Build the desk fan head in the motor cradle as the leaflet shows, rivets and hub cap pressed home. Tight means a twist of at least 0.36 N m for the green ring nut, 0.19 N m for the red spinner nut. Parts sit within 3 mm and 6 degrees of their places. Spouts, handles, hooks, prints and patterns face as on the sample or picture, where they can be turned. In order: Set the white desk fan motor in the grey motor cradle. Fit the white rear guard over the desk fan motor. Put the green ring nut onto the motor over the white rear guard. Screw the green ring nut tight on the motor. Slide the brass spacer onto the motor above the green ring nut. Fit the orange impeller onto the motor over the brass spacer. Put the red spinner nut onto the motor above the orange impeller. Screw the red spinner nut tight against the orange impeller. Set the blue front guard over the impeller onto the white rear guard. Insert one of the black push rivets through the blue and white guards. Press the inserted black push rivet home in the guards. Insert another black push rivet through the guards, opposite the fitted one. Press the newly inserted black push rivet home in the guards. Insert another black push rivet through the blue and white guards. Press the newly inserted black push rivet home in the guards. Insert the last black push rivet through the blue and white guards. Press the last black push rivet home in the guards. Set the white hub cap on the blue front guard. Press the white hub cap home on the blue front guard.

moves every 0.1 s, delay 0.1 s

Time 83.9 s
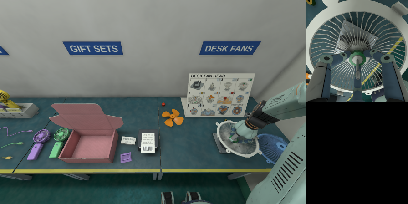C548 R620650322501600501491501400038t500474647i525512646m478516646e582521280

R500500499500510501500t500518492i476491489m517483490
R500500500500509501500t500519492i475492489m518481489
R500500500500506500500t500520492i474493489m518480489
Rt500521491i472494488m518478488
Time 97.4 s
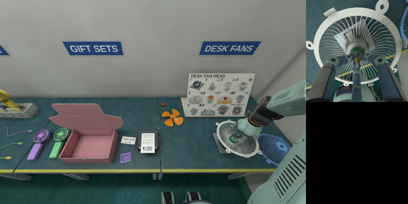C548 R620645322501600500555500416011t500487646i512507646m487506646e580519277

R500504500i486492492m517491490
hold
hold
Rt500509496i490494495m513493493
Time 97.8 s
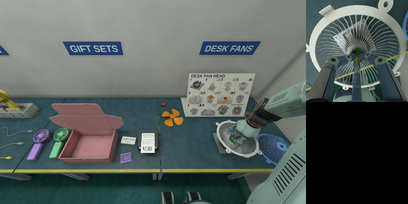C548 R620647322501600500555500416011t500487646i512507646m487506646e581520278

Rt500503499i496498499m504498498
Rt500499500i501501500m499500500
Rt500497500i502502500m497501500
Rt500495500i504503500m496502500
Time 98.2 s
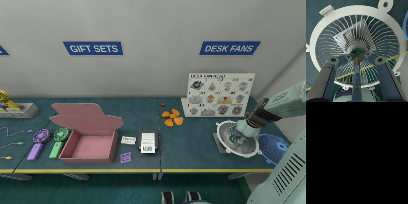C548 R620647322501600500555500416013t500486646i513508646m486507646e581519278

Rt500494500i505503500m496503500
Ri504502500
hold
hold
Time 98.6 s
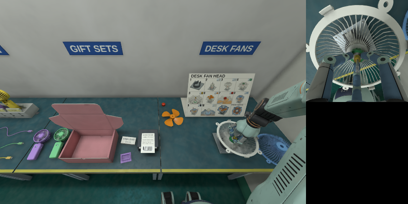C548 R620647322501600500555500416024t500480646i517510646m482510646e581520278

hold
R500497500t500493500i505503500m495503500
R500492500t500489500i510505500m491506500
R500484500t500490500
R499476500
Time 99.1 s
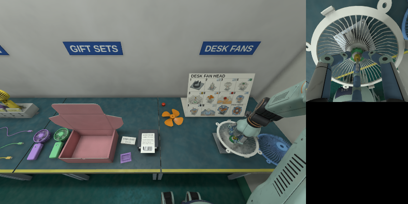C548 R620645322501600500555500416036t500473646i522513646m478513646e580519277

R497471501
R493471504
R485479509
R476488515
